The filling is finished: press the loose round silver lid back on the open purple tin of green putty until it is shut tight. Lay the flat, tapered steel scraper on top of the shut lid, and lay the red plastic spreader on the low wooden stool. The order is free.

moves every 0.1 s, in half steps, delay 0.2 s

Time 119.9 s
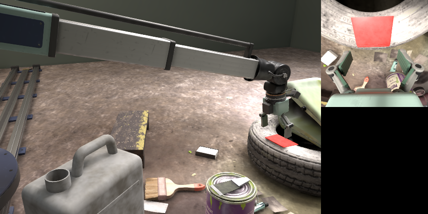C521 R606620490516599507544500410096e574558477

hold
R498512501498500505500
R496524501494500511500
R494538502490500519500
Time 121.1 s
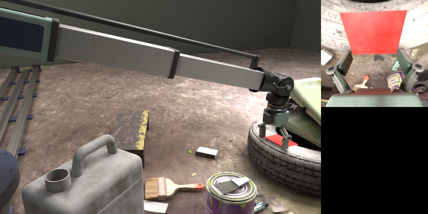C521 R604632490503600501544500410096e580568481

R500500500500500500493
hold
hold
hold
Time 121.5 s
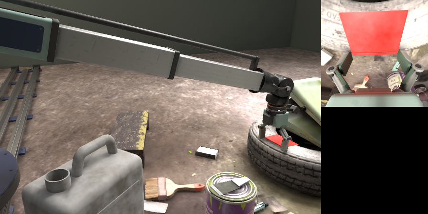C521 R604632490503600501544500410096e580569481

hold
hold
hold
hold
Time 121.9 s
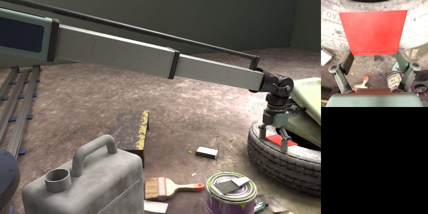C521 R604632490503600501544500410091e580569481

R500482500
R495460504
R477434511
R449426524
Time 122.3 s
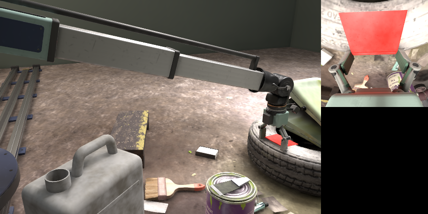C521 R604631490503600501544500410091e580569481

R417440541
R392460553
R377482559
R370494562
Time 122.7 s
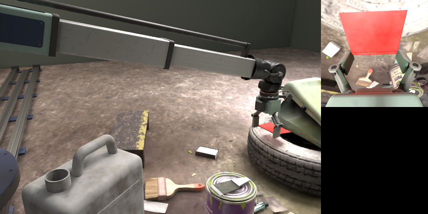C521 R595620495503600501544500410091e573559484

R368502563
R369506565502500499500
R369508565
R369508565
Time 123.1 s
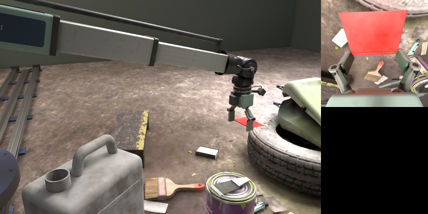C521 R574619505503600501544500410091e553556492

R369510565
R368512563500500500500
R368514563
R369514565501500497500
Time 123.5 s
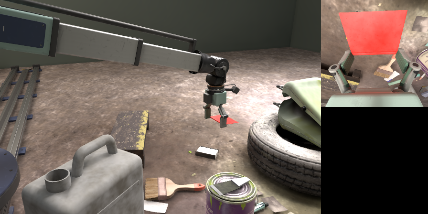C521 R552621516504600502544500410091e532557501

R371514564
R371516564
R370516562
R371516564
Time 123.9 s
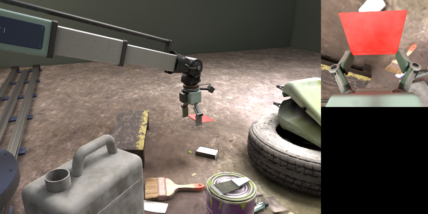C521 R530623526505600502544500410091e511559509

R371516564
R369516565502500499500
R368516563
R368516563
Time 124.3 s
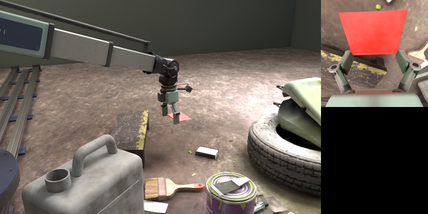C521 R509626537505600502544500410091e491561518

R368516563
R369516565
R371516564500500500500
R371520564
